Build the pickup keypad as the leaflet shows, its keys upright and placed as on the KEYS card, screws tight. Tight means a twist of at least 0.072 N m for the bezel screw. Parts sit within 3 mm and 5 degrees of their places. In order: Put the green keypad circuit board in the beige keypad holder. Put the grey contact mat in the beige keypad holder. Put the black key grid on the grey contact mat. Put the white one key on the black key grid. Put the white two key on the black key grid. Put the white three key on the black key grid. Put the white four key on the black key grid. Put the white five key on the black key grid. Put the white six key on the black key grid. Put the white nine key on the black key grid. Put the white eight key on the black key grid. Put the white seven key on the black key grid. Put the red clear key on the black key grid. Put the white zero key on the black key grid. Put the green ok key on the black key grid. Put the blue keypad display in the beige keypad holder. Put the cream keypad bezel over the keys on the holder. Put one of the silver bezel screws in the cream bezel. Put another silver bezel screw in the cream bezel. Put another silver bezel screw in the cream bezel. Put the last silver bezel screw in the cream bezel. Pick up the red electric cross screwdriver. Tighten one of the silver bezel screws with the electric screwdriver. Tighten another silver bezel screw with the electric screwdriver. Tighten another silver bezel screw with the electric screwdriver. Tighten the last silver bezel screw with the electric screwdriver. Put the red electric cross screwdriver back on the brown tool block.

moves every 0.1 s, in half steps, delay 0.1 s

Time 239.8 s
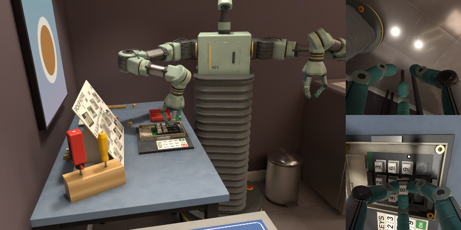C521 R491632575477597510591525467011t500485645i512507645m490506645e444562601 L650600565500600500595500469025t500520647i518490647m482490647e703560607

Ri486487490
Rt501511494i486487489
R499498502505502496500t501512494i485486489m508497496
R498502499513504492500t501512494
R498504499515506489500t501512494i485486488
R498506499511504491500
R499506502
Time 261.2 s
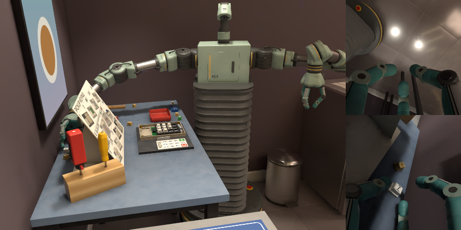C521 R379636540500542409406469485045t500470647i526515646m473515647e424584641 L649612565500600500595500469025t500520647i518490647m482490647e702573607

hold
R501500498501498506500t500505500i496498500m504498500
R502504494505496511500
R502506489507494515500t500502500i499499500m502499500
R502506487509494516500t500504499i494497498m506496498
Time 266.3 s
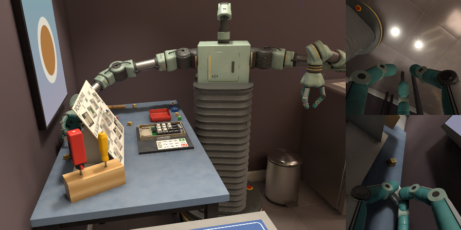C521 R374632552497530404401488499007t500483646i501500638m486509646e422584653 L649612565500600500595500469025t500520647i518490647m482490647e702573607

R481488584489508485500
R484490591491506489500
R485494596494504491500
R487494603
R489494607499502497500
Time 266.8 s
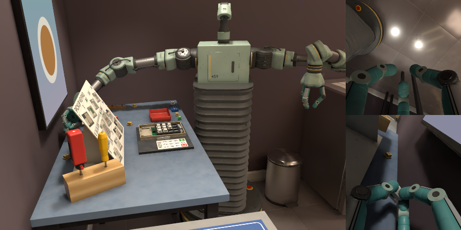C521 R371630569495524403400496504007t500483646i501500638m486509646e421581663 L649612565500600500595500469025t500520647i518490647m482490647e702573607

R497494610502500501500
R506492611504498508500
R519490610508494513500
R533488608511488515500e511452576
R548490599515482517500e515454573
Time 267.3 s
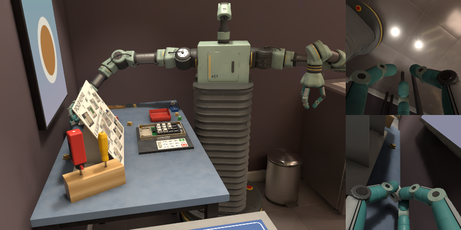C521 R372630591495526404400492503007t500483646i501500638m486509646e422572676 L649612565500600500595500469025t500520647i518490647m482490647e702573607

R562492589515476517500e521456572
R571496580515472520500
R577496575515468520500
R578498571514466519500
R580498567513466516500
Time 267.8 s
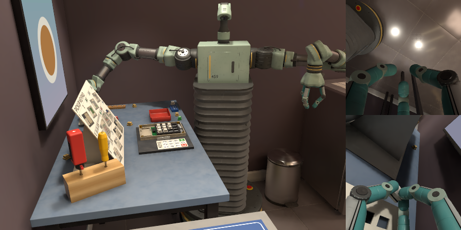C521 R385629609507537407403479484007t500483646i501500638m486509646e426562691 L649612565500600500595500469025t500520647i518490647m482490647e702574607

R580498567511464515500
R582496568510464514500
R580496570507462515500
R579498569505462513500
R580498567504460512500
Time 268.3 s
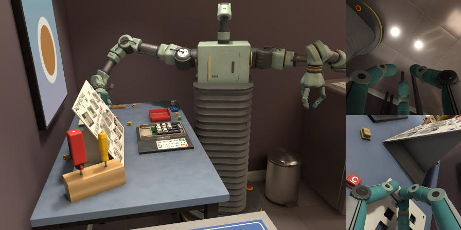C521 R403629623525545415413471459007t500483646i501500638m486509646e430554698 L649612565500600500595500469025t500520647i518490647m482490647e702574606

R580500567502460511500e520478528
R579500569500462510500
R577504568498462511500
R573514563496464509500
R566526555495466507500
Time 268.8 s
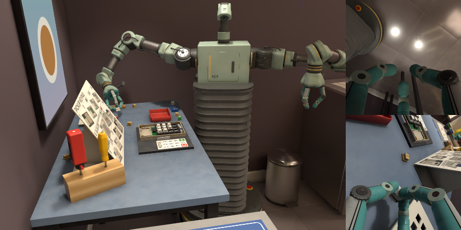C521 R419630637543549424430465438007t500483646i501500638m486508646e434549704 L649612565500600500595500469025t500520647i518490647m482490647e702574606

R556536549495472504500
R548540540496476502500
R534532528496482502500
R520520516
hold
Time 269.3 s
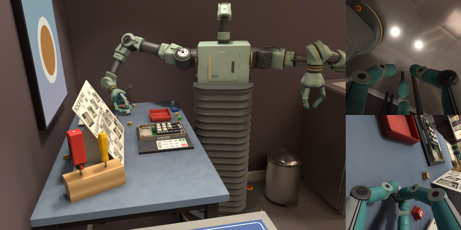C521 R430638645555548431444460427007t500483646i501500638m486508646e434552705 L649612565500600500595500469025t500520647i518490647m482490647e702574606

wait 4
R499498502
hold
hold
hold
R502502501499500502500
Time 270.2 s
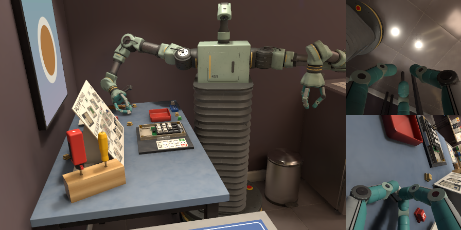C521 R431638646555548432445460427007t500483646i501500638m486508646e434553705 L649612565500600500595500469025t500520647i518490647m482490647e702574606

R502506501498500503500
R501510503
R501512503497500505500
hold
hold
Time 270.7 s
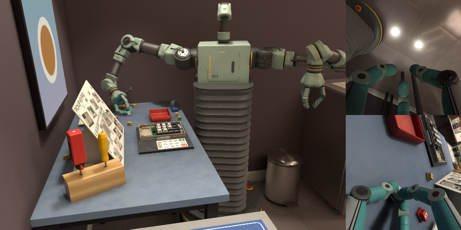C521 R430640646554548431446458427007t500483646i501500638m486508646e434554705 L649612565500600500595500469025t500520647i518490647m482490647e702574606

hold
hold
Rt501507497m506493496
R502496501t500499500m501500500
R502492501t500498500i501501500m499501500
R502490501t500497500i503502501m498501500e504500508
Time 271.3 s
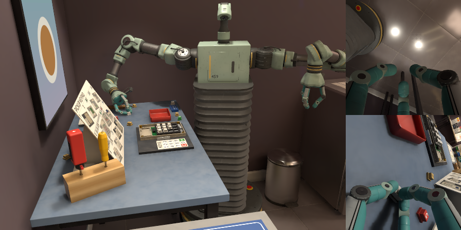C521 R431641646554549431446458427009t500481646i501500638m486510646e434554705 L649612565500600500595500469025t500520647i518490647m482490647e702574606

R501490503t500497500i504502501m496501500
R501488503t500493500i511506504m493503500
R501476503499498504500t500494500i515508506m493503500
R501466503498494513500t500496500i515509506
R501462503496482534500i511507505
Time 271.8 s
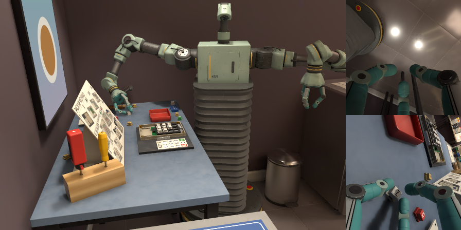C521 R430638646554549432447457427027t500474646i513507642m479513646e435553706 L649612565500600500595500469025t500520647i518490647m482490647e702574606

R502464504494470551500i507504503
R501466503493460566500
R499466504494452571500i503501501
R499466504496446573500e533442513
R499468504497442571500i501501500
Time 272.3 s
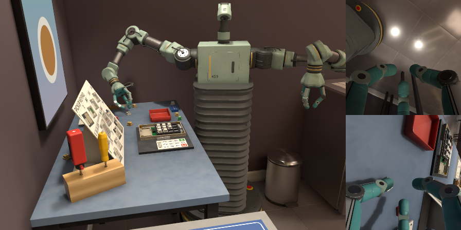C521 R430632646546567442486441421036t500474646i522512646m477514646e441542710 L649612565500600500595500469025t500520647i518490647m482490647e702574606

R498468503500440568500
R498468503501438562500
R498472503503444553500
R499478502503454541500
R501486503502472526500
